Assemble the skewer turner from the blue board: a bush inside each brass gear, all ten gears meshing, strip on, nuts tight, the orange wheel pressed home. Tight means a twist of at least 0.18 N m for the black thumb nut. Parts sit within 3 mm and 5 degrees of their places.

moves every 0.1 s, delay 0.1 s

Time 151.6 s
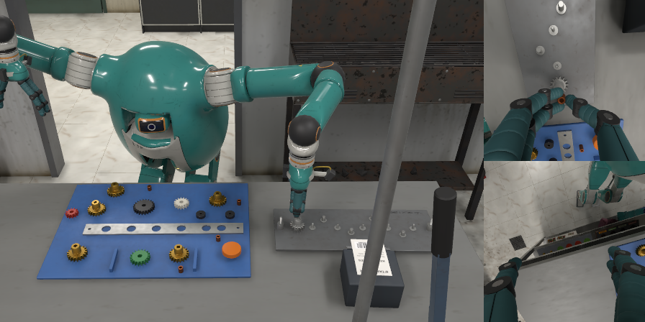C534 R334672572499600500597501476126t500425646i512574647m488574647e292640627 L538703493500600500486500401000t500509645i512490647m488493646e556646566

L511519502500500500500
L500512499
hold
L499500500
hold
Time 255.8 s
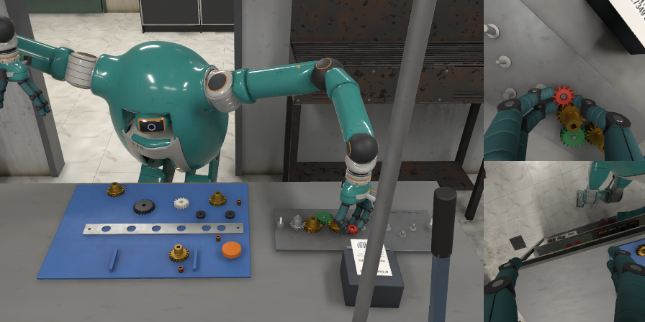C534 R334672572499600500597501476126t500425646i512574647m488574647e292640627 L567715490500600497420498439023t500521645i512478646m488484646e555644565

hold
hold
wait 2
L499501500
L499503500
L500505500
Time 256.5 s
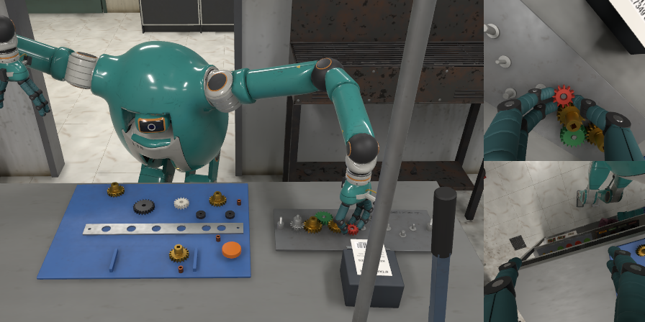C534 R334672572499600500597501476126t500425646i512574647m488574647e292640627 L566715490500600497420498439023t500521645i512478646m488483646e555644565

L500507500
L500507501t500492498i500507499
L500500500
hold
hold
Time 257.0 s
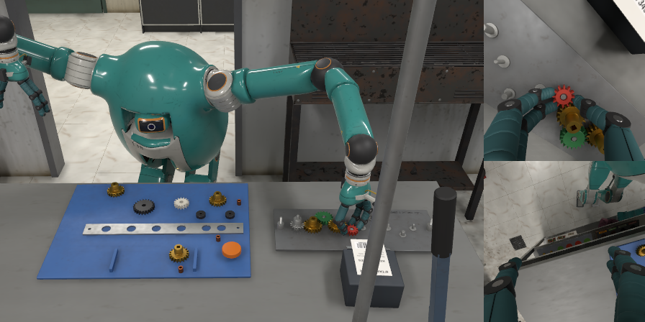C534 R334672572499600500597501476126t500425646i512574647m488574647e292640627 L566715490500600497420498439023t500521646i512478646m488483646e555644565

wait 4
Lt500496499i500503499m500502499
Lt500499500i500500501m500501500
Lt500502500i500498500m500498500
Lt500503500i500497500m500497500
Lt500504500i500496500m500496500
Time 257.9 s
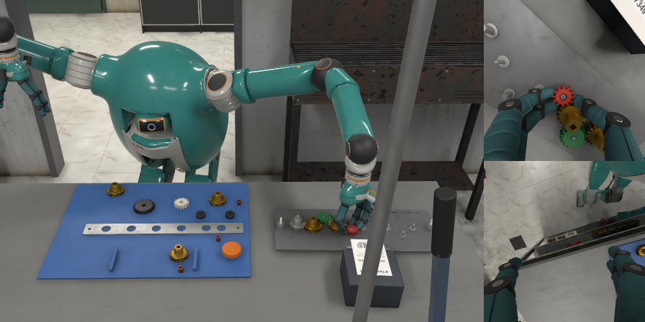C534 R334672572499600500597501476126t500425646i512574647m488574647e292640627 L566715490500600497420498439027t500523646i512477646m488481646e555644565

Li500496500
Li500495500
hold
L500497501i500494501
L501489501i500494501
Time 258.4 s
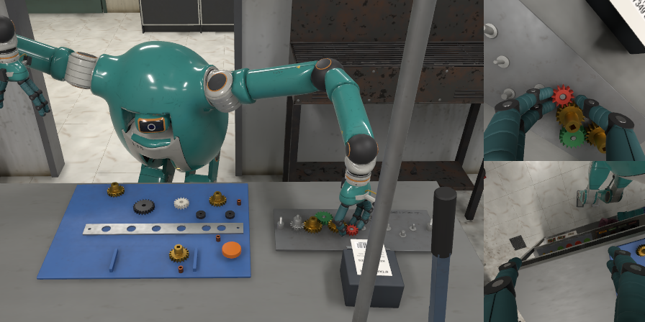C534 R334672572499600500597501476126t500425646i512574647m488574647e292640627 L566715490500600497420498440032t500526646i512474646m488478646e555644565

L501483500t500500499i500495501
L500481499i500501500m500498500
L500485500i500504500m500497500
hold
Li500503500
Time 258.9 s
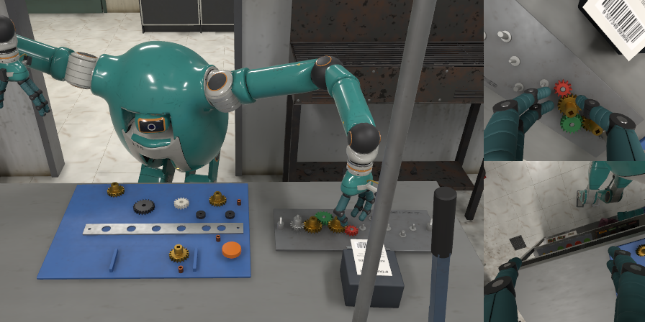C534 R334672572499600500597501476126t500425646i512574647m488574647e292640627 L566707490499600497420498440034t500526645i512473647m488476646e555643566

hold
hold
L500491500t500496500i500505500m500504500
L496483498501499500500
L478482492501491500500t500496500i500505500
L457487486501481500500t500496500i500505500m500504500
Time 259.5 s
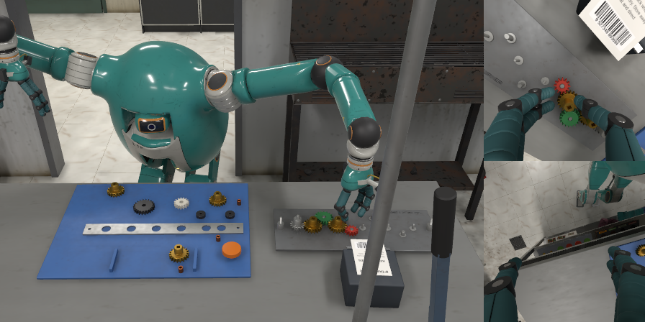C534 R334672572499600500597501476126t500425646i512574647m488574647e292640627 L563702489499600498424498435026t500522645i512479646m488479646e555643565

L443493482501471500500t500498500i500501500m500501500
L439497481501465500500t500497499i500502499m500502499
L437498480501462501500t500498500i500502500m500502500
L436498480500460501500i500502500m500501500
L436499480500459501500t500496499i500504499m500503500e482511464
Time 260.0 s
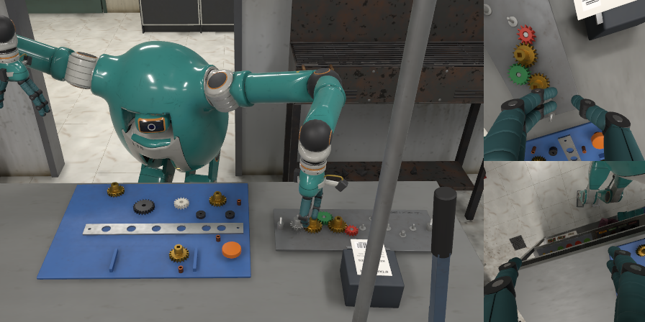C534 R334672572499600500597501476126t500425646i512574647m488574647e292640627 L530700479500600499477499403019t500519645i512482646m488482646e550648551

L436499479501459501500t500500501i500501501m500501501e477510462
L437498480501460501500t500499500i500501500m500501500
L438499480501459501500t500502501i500499501m500499501
L437499480500459501500t500501500m500501500
L436499480500459501500
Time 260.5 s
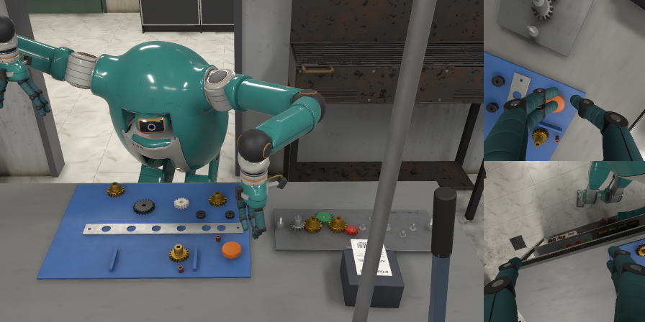C534 R334672572499600500597501476126t500425646i512574647m488574647e292640627 L496699468499600500550501413018t500518645i512483647m488483647e535654531

L436499480500460501500m500501500
L437499480500462501500
L442502481500468500500
L447506483499475500500e455499480
L467512490499486501500e474502489
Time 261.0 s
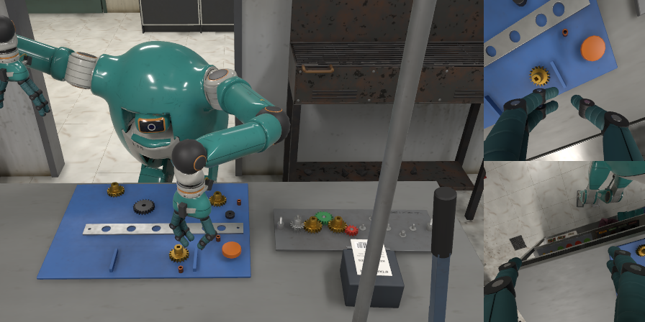C534 R334672572499600500597501476126t500425646i512574647m488574647e292640627 L463700458499600501592501460018t500519645i512483647m488483647e510655515

L488515496
L499512499
hold
hold
hold
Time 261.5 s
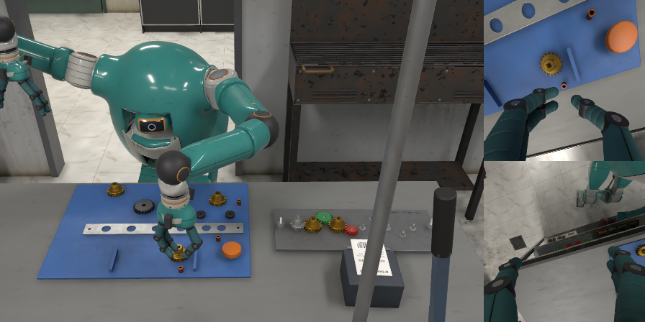C534 R334672572499600500597501476126t500425646i512574647m488574647e292640627 L460704457498600500593502464018t500519645i512483647m488483647e508657514

hold
hold
L501507501500500499500
L500515502
L500520501500500499500
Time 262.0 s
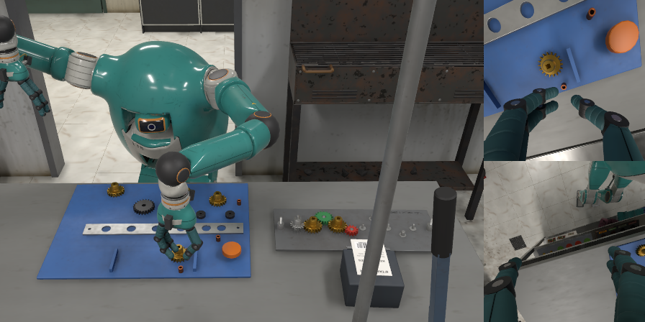C534 R334672572499600500597501476126t500425646i512574647m488574647e292640627 L460707457499600500593501463018t500519645i512483647m488483647e508659514

L500521501500500499500
L500520501
L500516500500500499500
L500512500
L500508500
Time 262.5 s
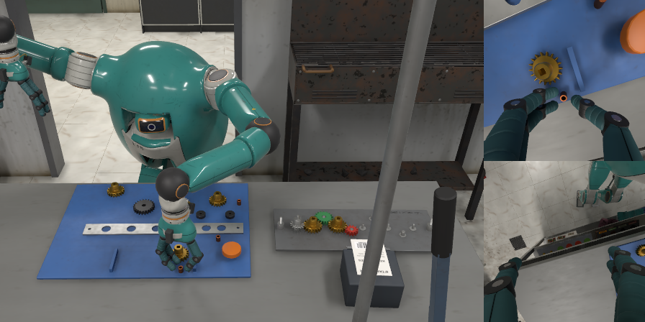C534 R334672572499600500597501476126t500425646i512574647m488574647e292640627 L460717457501600500593499464018t500519645i512483647m488483647e508663514

hold
hold
hold
Lt500496500i500506500m500505500
hold
Lt500496500m500505500
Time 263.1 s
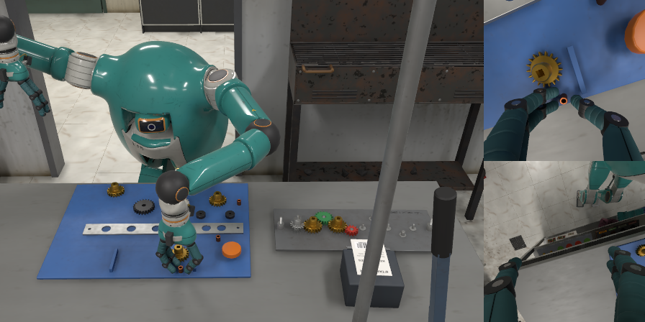C534 R334672572499600500597501476126t500425646i512574647m488574647e292640627 L460718457501600500593499464012t500516645i512487647m488486647e509663514

Lt500496500i500506500m500505500
Lt500496500i500506500m500505500
Lt500496500i500506500m500505500
Lt500496501i500505500m500505500
Lt500499499i500502499m500501499
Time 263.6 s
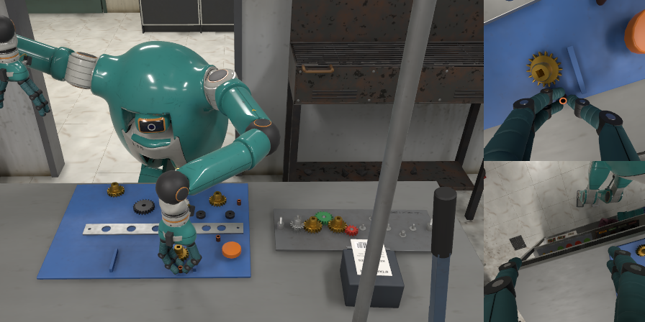C534 R334672572499600500597501476126t500425646i512574647m488574647e292640627 L460718457501600500593499464002t500512646i512493647m488492647e509663514

Lt500499499m500501499
hold
Lt500497499i500503499m500503499
hold
hold
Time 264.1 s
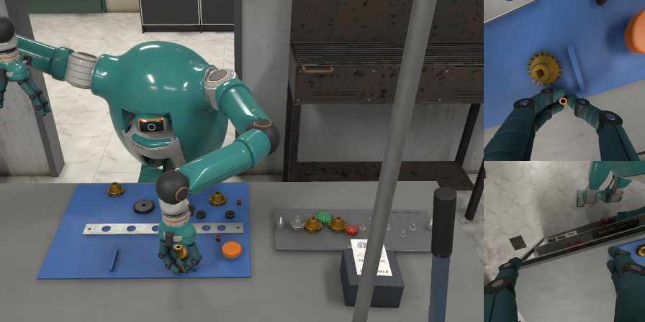C534 R334672572499600500597501476126t500425646i512574647m488574647e292640627 L460718457501600500593499464001t500511645i512494647m488493646e509663514

L500491500
L502481501
L509466503500504500500
L520458507500509500500
L540468513500513500500
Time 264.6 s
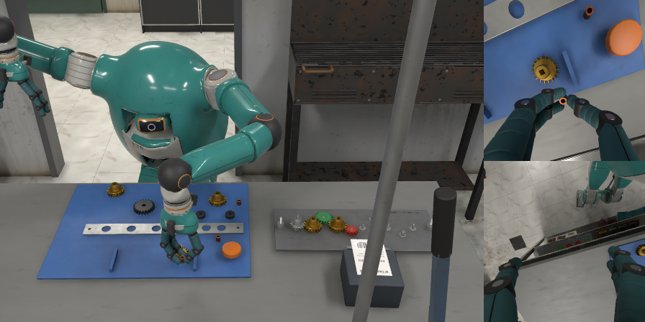C534 R334672572499600500597501476126t500425646i512574647m488574647e292640627 L464705459500600500591500458001t500511645i512494647m488493646e512657516

L557487518501517500500
L565498521501519500500
L566499521501520500500
L565500521501521500500
L565500521501521500500
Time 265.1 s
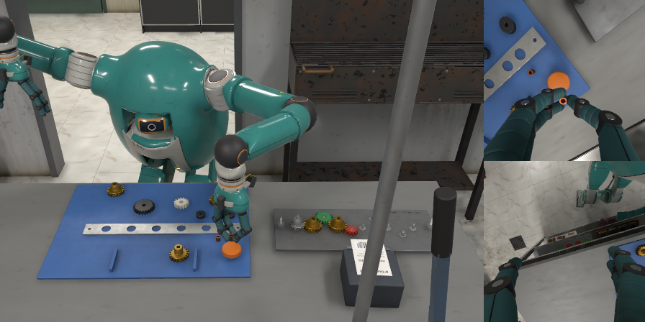C534 R334672572499600500597501476126t500425646i512574647m488574647e292640627 L498701469500600500571500429001t500511645i512494647m488493646e537654532

L566501521501521499500
L565500520500521499500
L566500520500521500500
L567500521501521500500
L566500521501520500500
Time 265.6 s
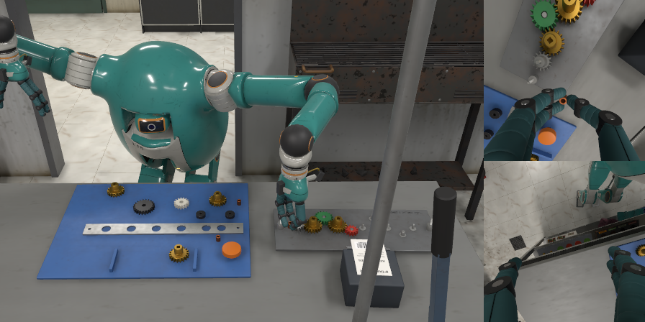C534 R334672572499600500597501476126t500425646i512574647m488574647e292640627 L533701480500600500538500408001t500511645i512494647m488493646e551648553

L566500520500521499500
L565500520500520499500
L565501521500519500500
L559507518500515500500
L552514516500511499500
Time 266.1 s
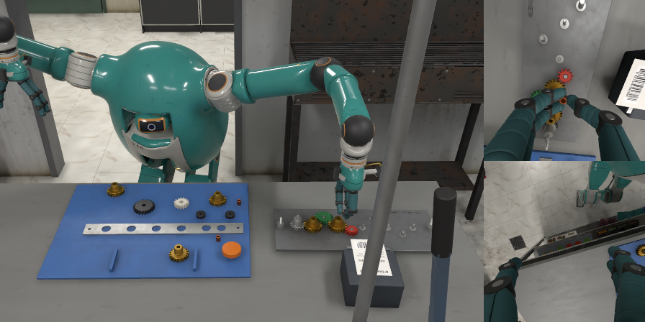C534 R334672572499600500597501476126t500425646i512574647m488574647e292640627 L568702491500600500505500400001t500511645i512494647m488493646e555642565

L531519510500507499500
L511518504
L501512500
L499504499
hold
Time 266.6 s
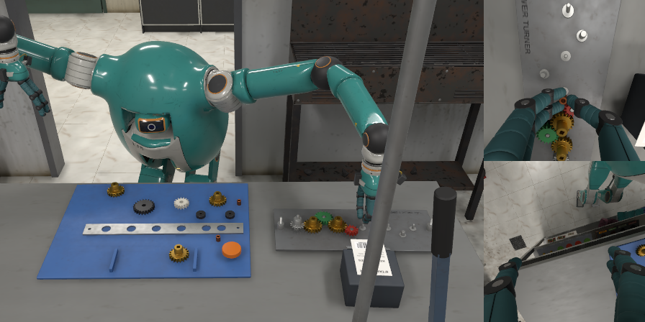C534 R334672572499600500597501476126t500425646i512574647m488574647e292640627 L576709494500600500499500400001t500511645i512494647m488493646e555643566

hold
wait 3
L499501500
L499503500501500500500
L499505499501500499500
L498506499501500499500
